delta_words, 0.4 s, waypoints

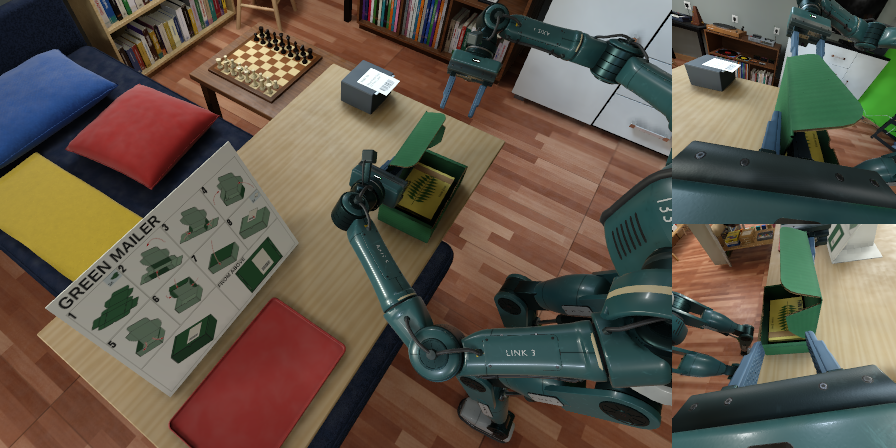R 292 700 768, -35 61 -71, -91 -3 41, 58. L 142 730 620, 54 26 80, 83 0 -56, 10. Base. Camera 1704, 0 85 53, 100 0 0

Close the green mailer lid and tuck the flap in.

R left 32 up 31 away 13 tipnear 28 cw 15 tipright 12 L right 0 tipaway 0 close 10 B500500500
